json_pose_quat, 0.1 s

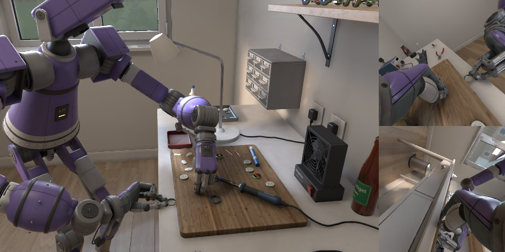R 534 4 768, 68 70 -21, -70 71 6, 0, tips 15 36 125, 16 56 125, 6 44 74, -10 41 66. L 601 92 791, -3 -11 -99, -71 70 -5, 0, tips 15 -45 122, 23 -48 124, 6 -46 122, -10 -43 56. Camera 1049 -498 1316, -58 71 -40, 78 63 -1
{"right": {"position": [0.534, 0.004, 0.768], "rotation": [0.571, -0.279, 0.726, 0.262], "gripper": 0.000, "thumb": [0.015, 0.036, 0.125], "index": [0.016, 0.056, 0.125], "middle": [0.006, 0.044, 0.074], "ring": [-0.010, 0.041, 0.066]}, "left": {"position": [0.601, 0.092, 0.791], "rotation": [0.035, 0.382, -0.923, 0.043], "gripper": 0.000, "thumb": [0.015, -0.045, 0.122], "index": [0.023, -0.048, 0.124], "middle": [0.006, -0.046, 0.122], "ring": [-0.010, -0.043, 0.056]}}

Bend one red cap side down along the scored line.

{"right": {"position": [0.537, 0.007, 0.766], "rotation": [0.570, -0.277, 0.727, 0.264], "thumb": [0.017, 0.038, 0.124], "index": [0.016, 0.055, 0.125]}, "left": {"position": [0.597, 0.091, 0.768], "rotation": [0.043, 0.381, -0.923, 0.035], "thumb": [0.021, -0.080, 0.101], "index": [0.018, -0.030, 0.115], "middle": [0.004, -0.031, 0.113]}}
